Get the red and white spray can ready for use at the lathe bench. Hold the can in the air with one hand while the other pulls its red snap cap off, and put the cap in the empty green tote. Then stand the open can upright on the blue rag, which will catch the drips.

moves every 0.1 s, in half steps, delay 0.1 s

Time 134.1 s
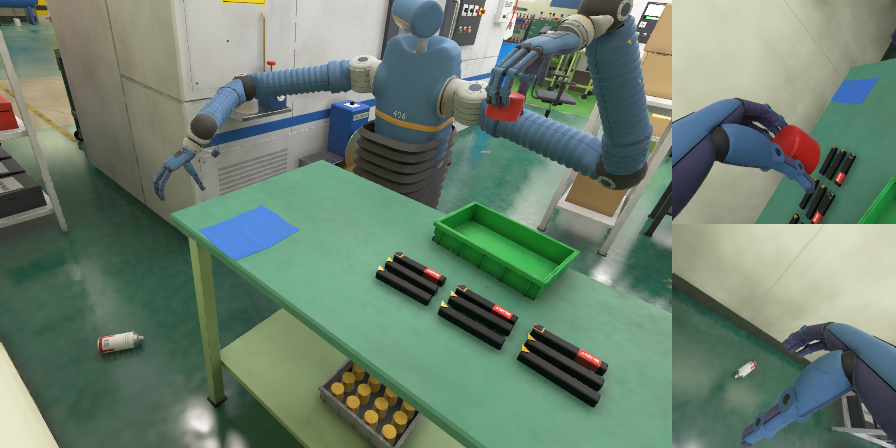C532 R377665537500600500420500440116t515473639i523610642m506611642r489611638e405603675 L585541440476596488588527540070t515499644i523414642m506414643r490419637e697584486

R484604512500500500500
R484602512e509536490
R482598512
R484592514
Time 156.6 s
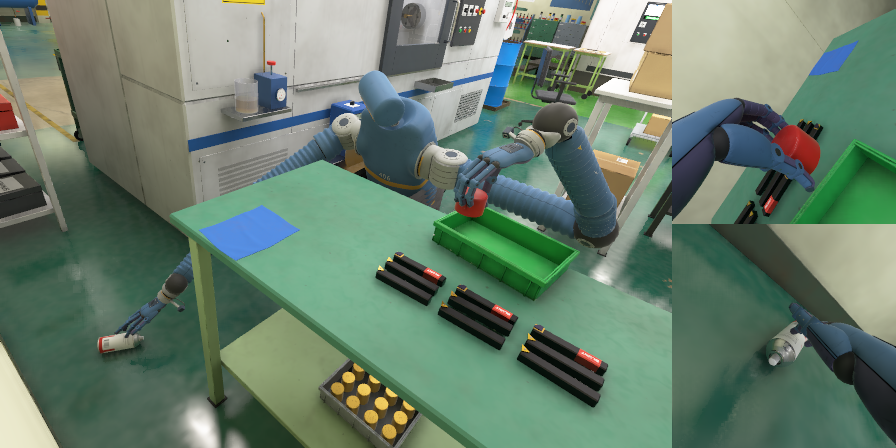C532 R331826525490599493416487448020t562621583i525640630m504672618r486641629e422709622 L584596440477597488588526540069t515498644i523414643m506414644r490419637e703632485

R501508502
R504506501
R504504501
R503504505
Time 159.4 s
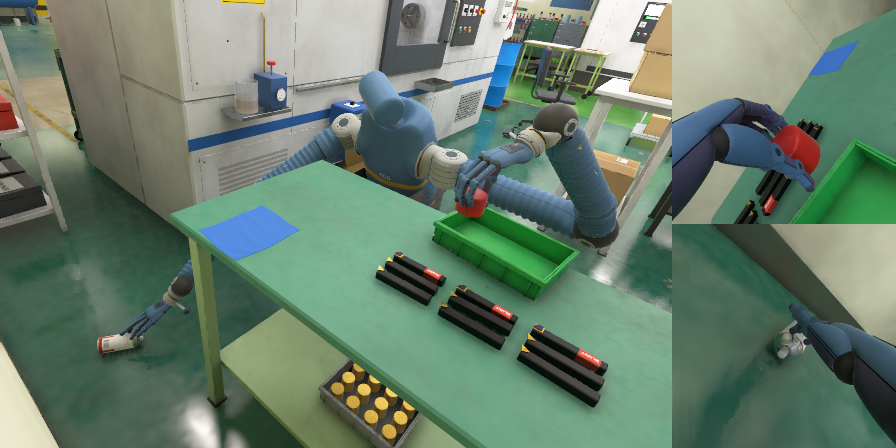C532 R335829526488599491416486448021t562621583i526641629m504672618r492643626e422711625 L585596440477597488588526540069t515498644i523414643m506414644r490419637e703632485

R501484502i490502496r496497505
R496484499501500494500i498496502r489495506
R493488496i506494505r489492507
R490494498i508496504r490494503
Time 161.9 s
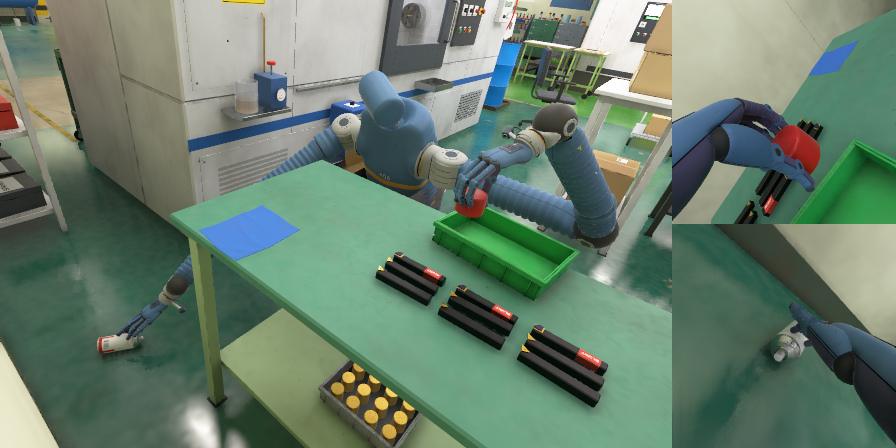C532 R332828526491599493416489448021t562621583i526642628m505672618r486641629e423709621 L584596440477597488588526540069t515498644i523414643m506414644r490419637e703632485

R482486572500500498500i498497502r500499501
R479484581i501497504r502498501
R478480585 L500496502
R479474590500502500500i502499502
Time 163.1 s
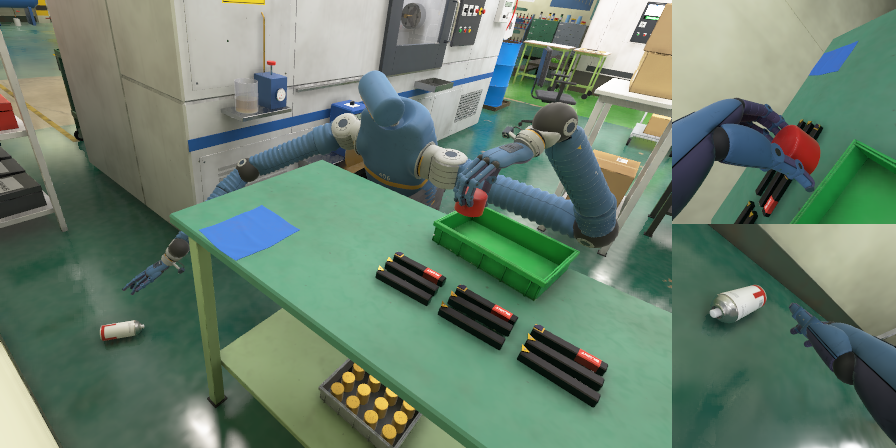C532 R318815576491599494410489457020t562621583i525640630m505672618r486641629e407697671 L584596440477597488588526540069t515498644i523414643m506414644r490419637e703632485

R492490546
R497492528500502500500
hold
hold
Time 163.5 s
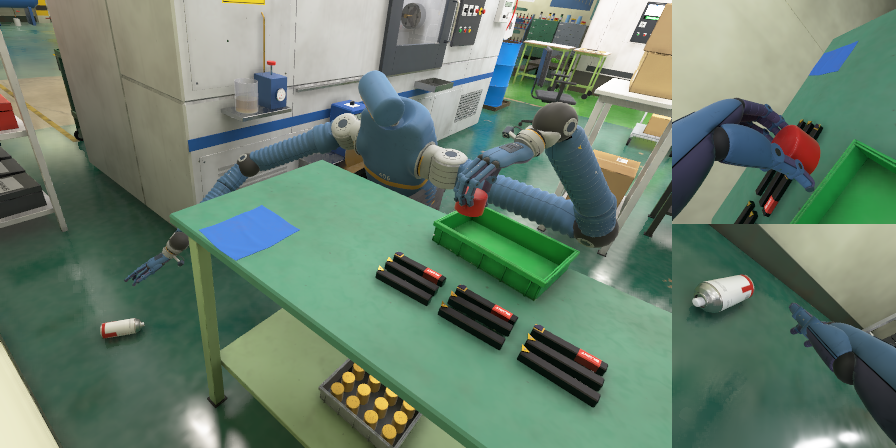C532 R315813586491599495409490461020t562621583i525640630m505672618r486641629e407695678 L584596440477597488588526540069t515498644i523414643m506414644r490419637e703632485

R500496500
hold
hold
hold
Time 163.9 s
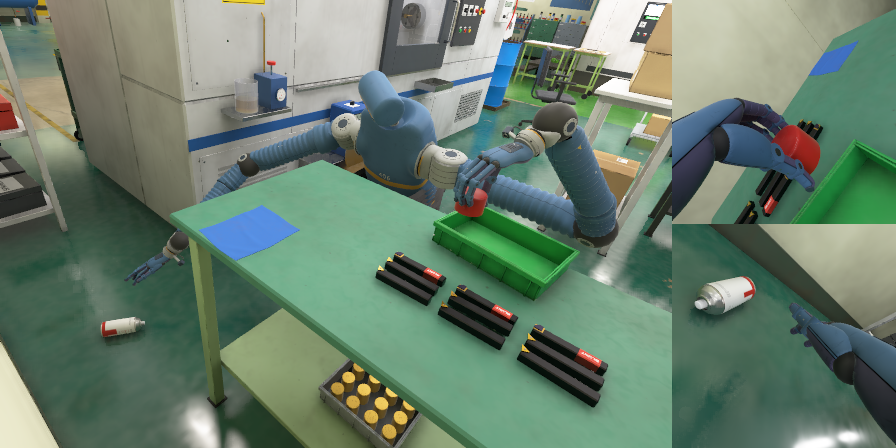C532 R315813586491599495408490461020t562621583i525640630m505672618r486641629e407695678 L584596440477597488588526540069t515498644i523414643m506414644r490419637e703632485

R499498498
hold
hold
hold
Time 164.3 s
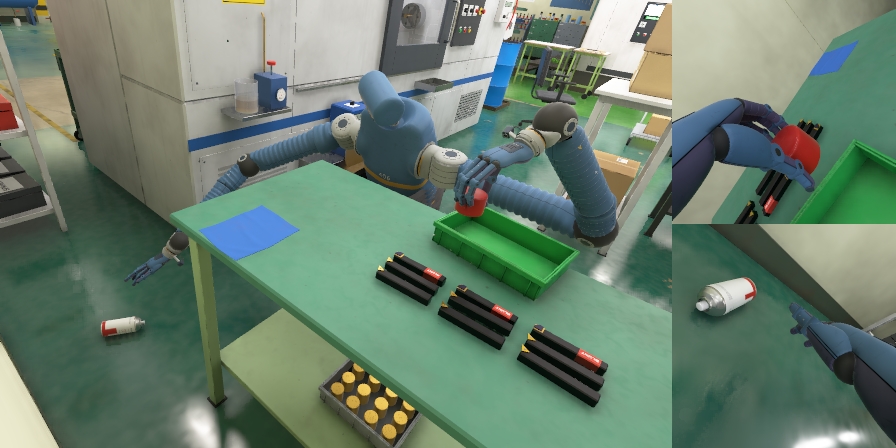C532 R315813585491599495409490461020t562621583i525640630m505672618r486641629e407695678 L584596440477597488588526540069t515498644i523414643m506414644r490419637e703632485

R505498472
R508500444500498502500
R512502421
R512504412500498502500
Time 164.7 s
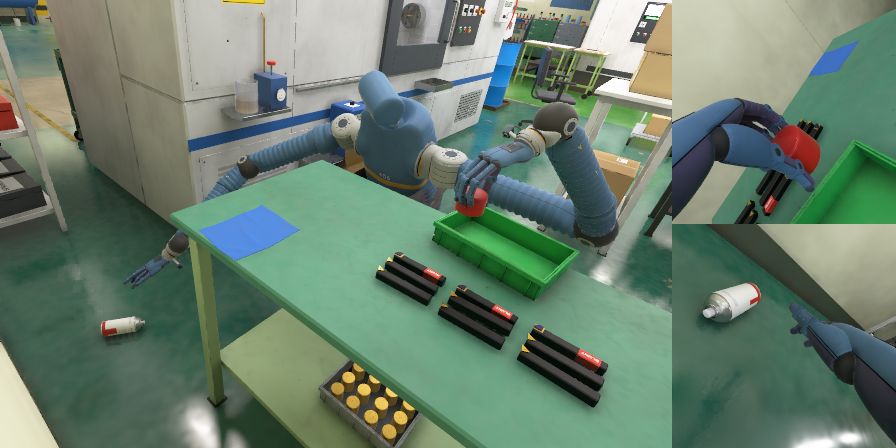C532 R316814579491599495409489460020t562621583i525640630m505672618r486641629e407697673 L585596440477597488588526540069t515498644i523414643m506414644r490419637e703632485

R514504405498496501500
R512504406500496502500
R510506412500496502500
R510510420
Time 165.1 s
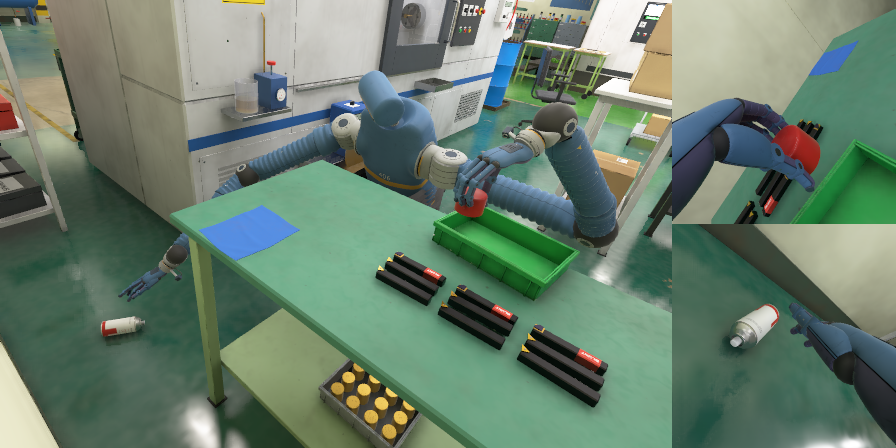C532 R320815560490599494410488458020t562621583i525640630m505672618r486641629e409701658 L584596440477597488588526540069t515498644i523414643m506414644r490419637e703632485

R503520439
R500528451 L499496504
R498534467
R498530477
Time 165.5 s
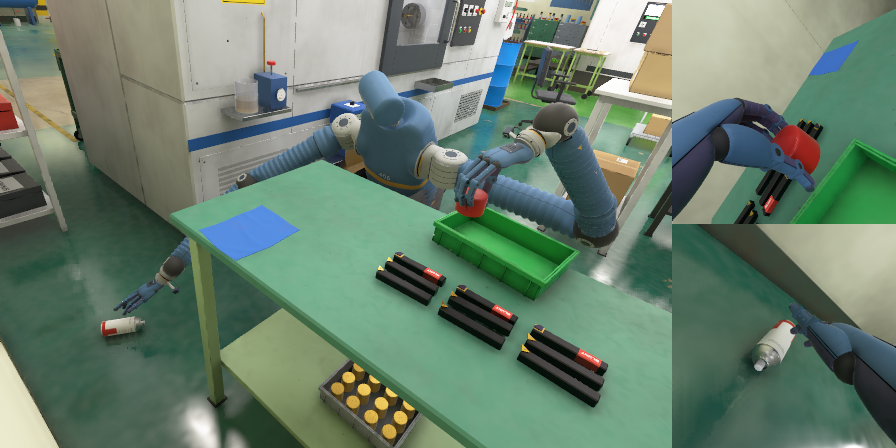C532 R321820546490599494410488457020t562621583i525640630m505672618r486641629e413705641 L585596440477597488588526540069t515498644i523414643m506414644r490419637e703632485

R499516489500500502500
hold
hold
hold
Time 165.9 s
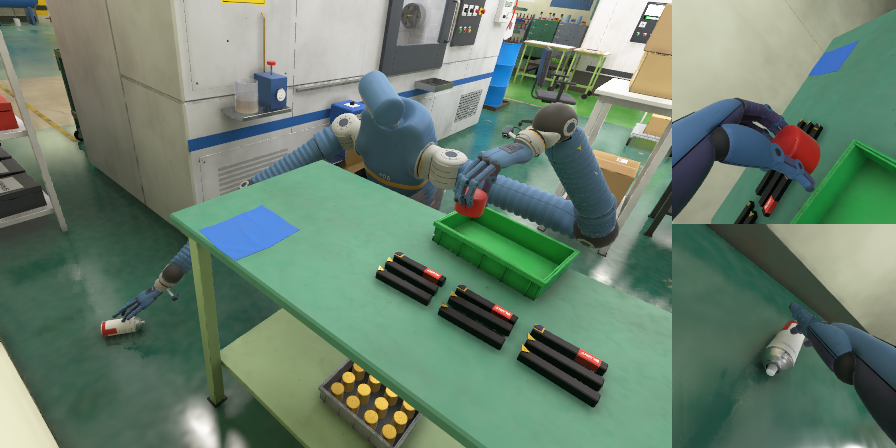C532 R321824542489599493410488457020t562621583i525640630m505672618r486641629e417708633 L584596440477597488588526540069t515498644i523414643m506414644r490419637e703632485

R501498502
hold
R501502502
R501514502
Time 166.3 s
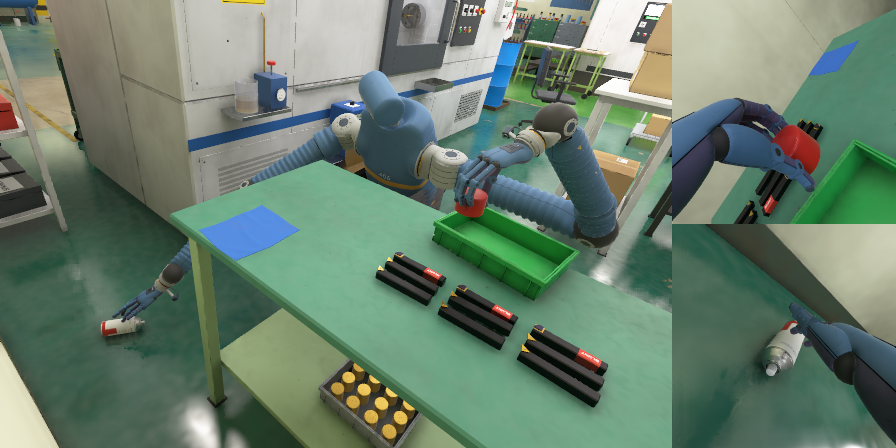C532 R321825542489599493410487457020t562621583i525640630m505672618r486641629e418708632 L584596440477597488588526540069t515498644i523414643m506414644r490419637e703632485

R501520502 L501496502
R502520500
R501514502
R505512503i499498500
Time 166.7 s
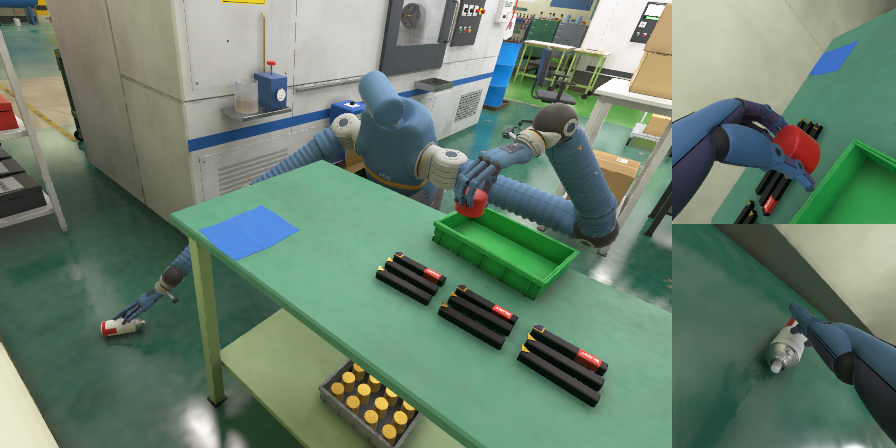C532 R320829542489599493410487457021t562621583i526641629m505672618r486641629e421710627 L585596440477597488588526540069t515498644i523414643m506414644r490419637e703632485

Ri497499500
Ri496497501r503497502
R510504502i494493504r505496503
Ri494491506r507494503
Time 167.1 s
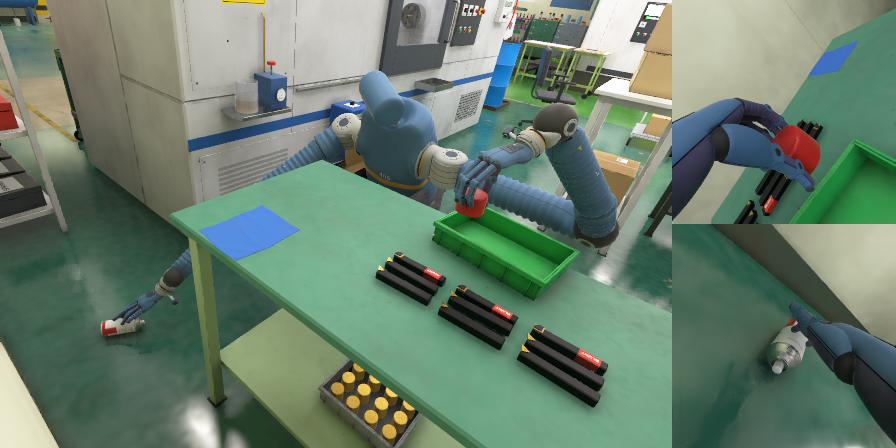C532 R320830542487599492411485458022t562621583i526643627m505672618r484643628e423711623 L585596440477597488588526540069t515498644i523414643m506414644r490419637e703632485

R513504505i493490507r509492504
Ri492492506r510491505
R514504508i491491506r512490506 L497494503
Ri490490506r512490506
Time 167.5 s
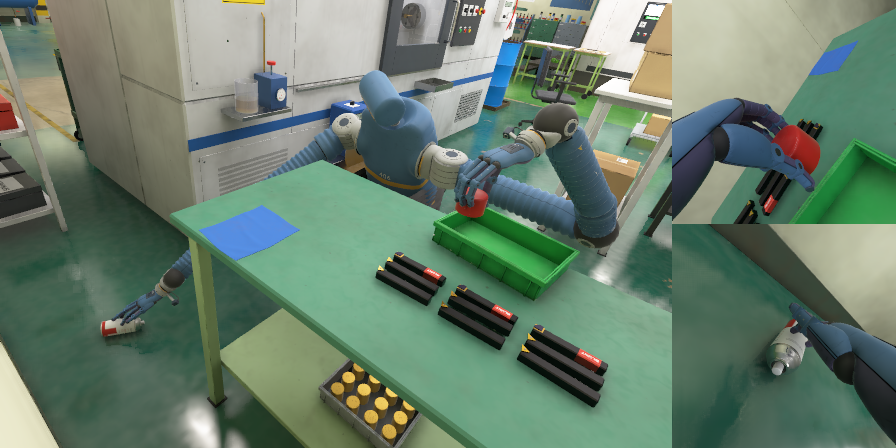C532 R319830542485599491411483457020t562621583i526640629m505672618r484641628e424712621 L585596440477597488588526540069t515498644i523414643m506414644r490419637e703632485

R519504507i489490505r512490506
R522504510i489492504
R526502513i489494502
R528500513i489494502r512488506
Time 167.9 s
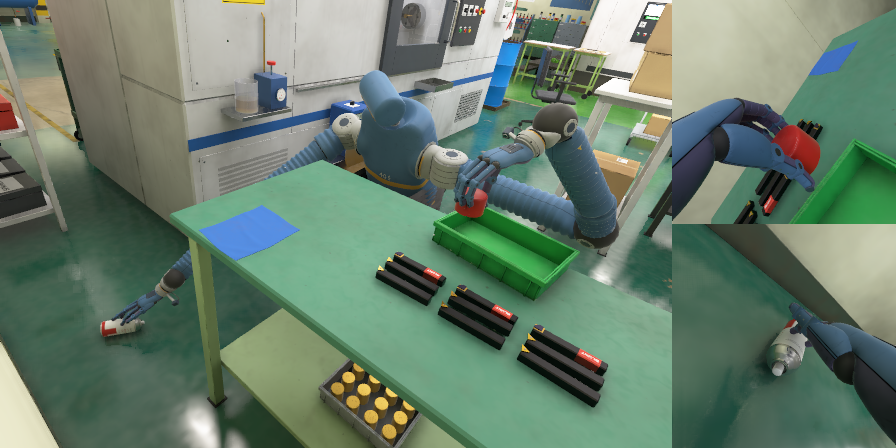C532 R319830542485598491411483459021t562621583i526641629m505672618r485643628e423712624 L584596440477597488588526540069t515498644i523414643m506414644r490419637e702632485

R528500513r511488506
R529502509i492490505r511489505
R527504509i493488507
R527508507i498490507r506491504
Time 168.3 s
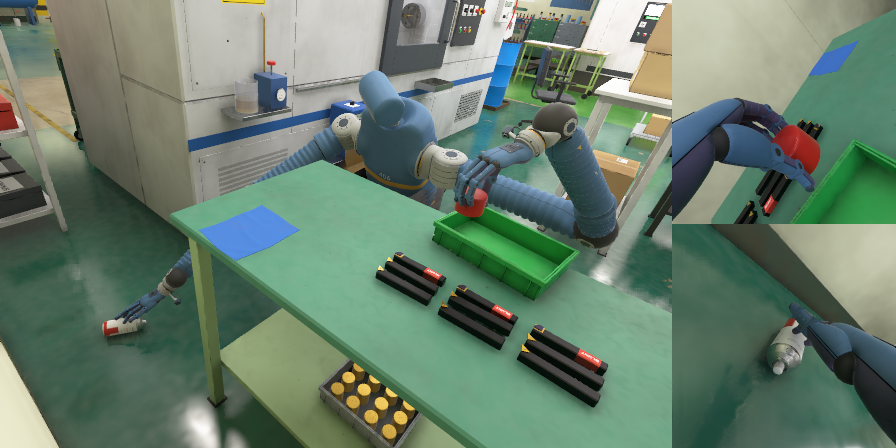C532 R322830543485599492411483458021t562621583i521642627m505672618r489642629e421712630 L585596440477597488588526540069t515498644i523414643m506414644r490419637e702632485

R525510508i502492506r502491504
R525510508i506491507r498491505
R523510506i507488508r494491505
R517510504i507485509r491491506
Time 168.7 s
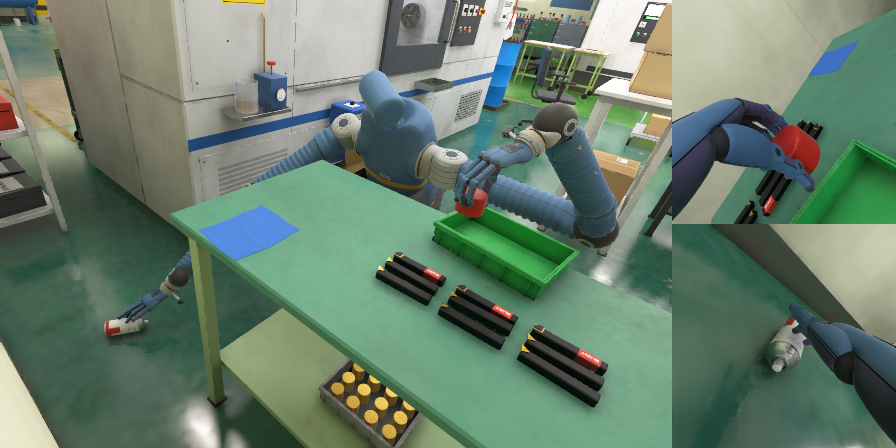C532 R325830544486599492411484458022t562621583i526643628m505672618r488640629e419712636 L584596440477597488588526540069t515498644i523414643m506414644r490419637e702632485

Ri502488507r493493505
Ri494494503r500495504
Ri489498501r508500500
R507506506i489499499r511504497
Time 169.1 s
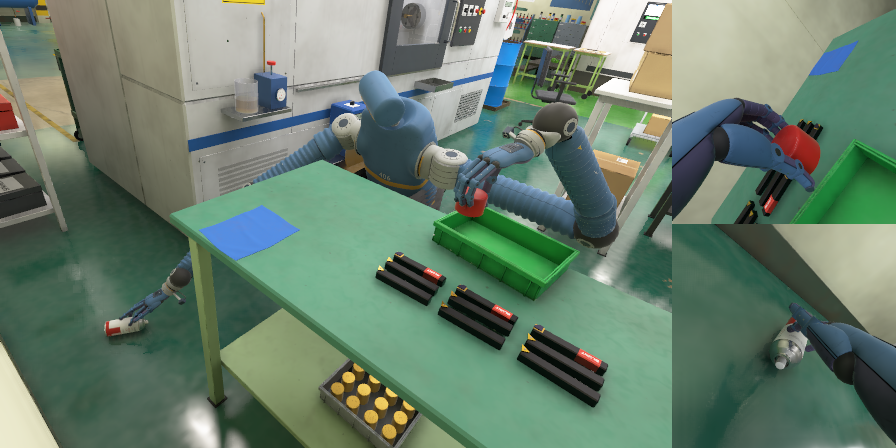C532 R326831544487599492411484458020t562621583i532639631m505672618r478636632e419712636 L584596440477597488588526540069t515498644i523414643m506414644r490419637e702632485

R507508506i489499500r511507495
R507506504i489497501r511508494
R511504505502500492500i488494504r511505496
R514506510i488491506r512498501
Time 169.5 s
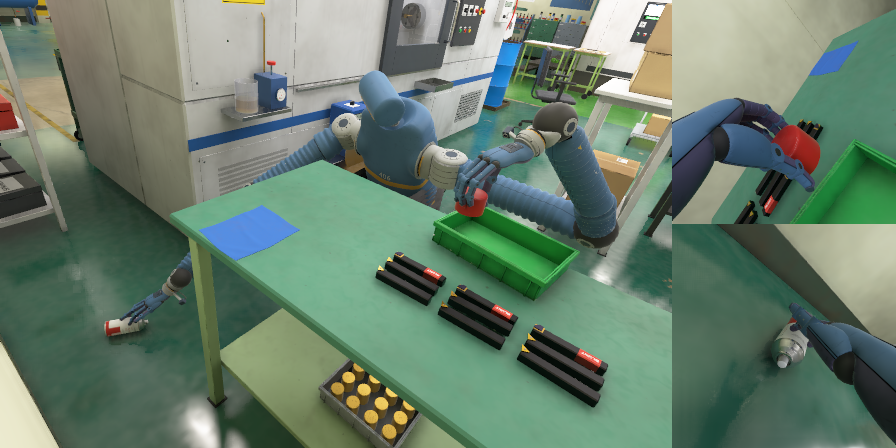C532 R326831544487599492411485457021t562621583i528642627m505672618r483647624e419712636 L585596440477597488588526540069t515498644i523414643m506414644r490419637e702632485

R516506510504500491500i488492506r512490507
R520508509i488491506r512488508
R524508510504502491500i488488507
R528510511505502489500i488485508
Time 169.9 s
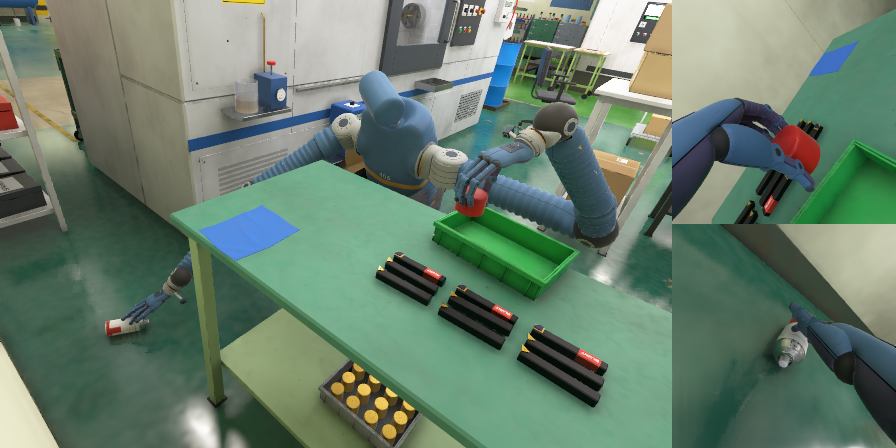C532 R328831545488599493411487457022t562621583i527644627m505672618r485649623e418711638 L585596440477597488588526540069t515498644i523414643m506414644r490419637e703632485

R528510511505500487500
R528510511505500487500i488485508
R530512512506500485500i489485508
R528512511i490485508
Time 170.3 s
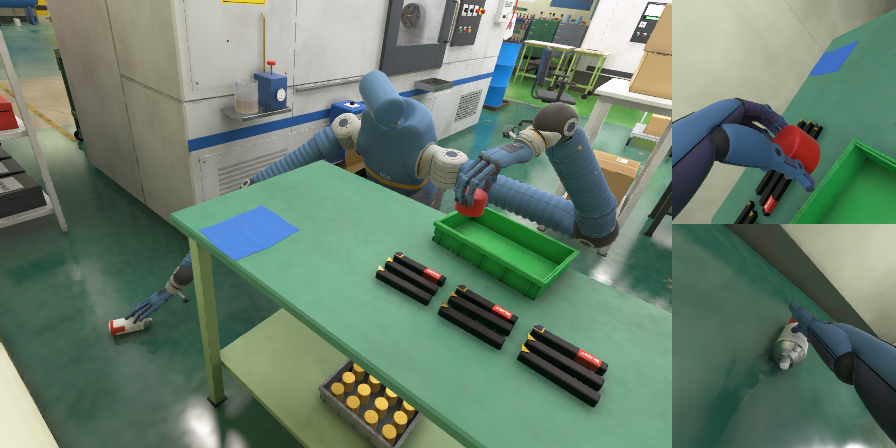C532 R331830546490599494411489457021t562621583i525642628m505672618r486649623e417711642 L585596440477597488588526540069t515498644i523414643m506414644r490419637e702632485

R528512513506500485500i491485508
R526512513i492485508
R524512510506502485500i493485508
R520512509i494485508
